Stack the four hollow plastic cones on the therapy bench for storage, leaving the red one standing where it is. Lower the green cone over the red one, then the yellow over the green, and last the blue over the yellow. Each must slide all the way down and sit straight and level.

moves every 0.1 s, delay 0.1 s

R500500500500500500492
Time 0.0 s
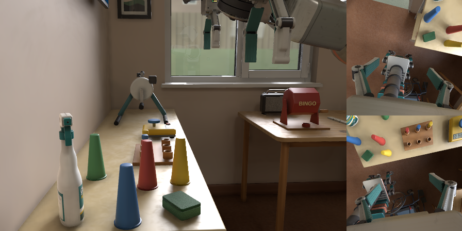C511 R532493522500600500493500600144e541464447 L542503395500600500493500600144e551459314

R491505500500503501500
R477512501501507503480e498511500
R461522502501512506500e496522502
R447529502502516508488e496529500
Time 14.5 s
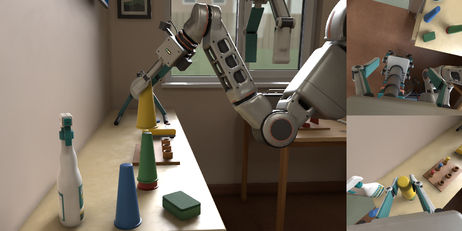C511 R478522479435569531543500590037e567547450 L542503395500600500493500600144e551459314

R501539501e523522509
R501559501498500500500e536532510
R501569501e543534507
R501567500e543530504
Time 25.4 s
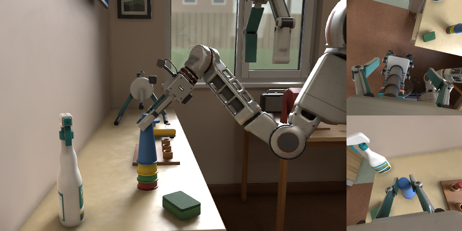C511 R478549478431571487482501598036e581559462 L542503395500600500493500600144e551459314

R501500500500510500516
hold
hold
R499500501500500500500
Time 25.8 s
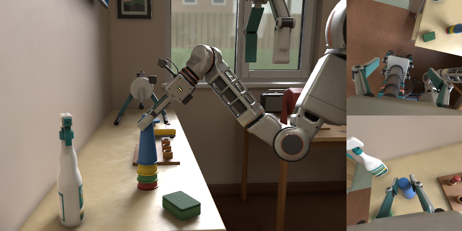C511 R478549478430571495494501600043e582560461 L542503395500600500493500600144e551459314

hold
hold
R500500500
hold
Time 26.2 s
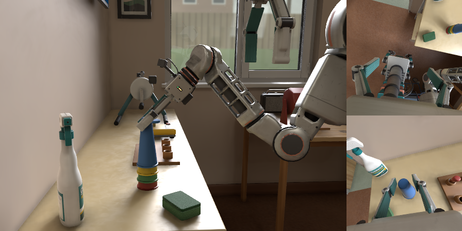C511 R478549478430571495494501600052e582560461 L542503395500600500493500600144e551459314

hold
R511490500
R521478501500500500508e502501520
R534465503e502501534
R542458504500500500526e501499547
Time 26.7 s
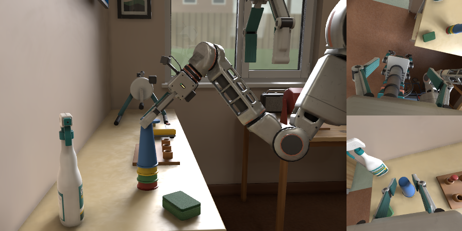C511 R481545478429571495495501600052e582560462 L542503395500600500493500600144e551459314

R544456503e499495556
R543457503500500499515
R538463502
R532470501499499499500
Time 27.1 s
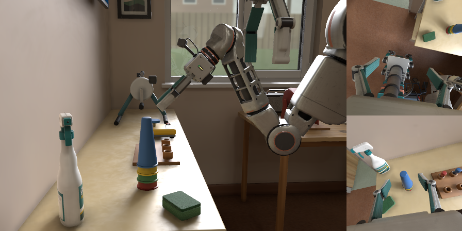C511 R494532480429570496495501600090e583559477 L542503395500600500493500600144e551459314

R521480501
R512489500
hold
hold
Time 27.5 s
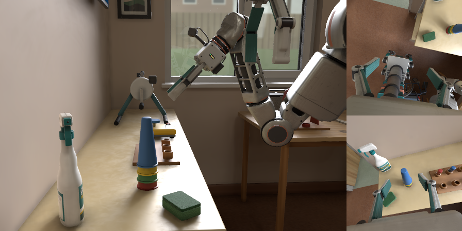C511 R501526480430571495494501600090e582556490 L542503395500600500493500600144e551459314

hold
hold
hold
hold
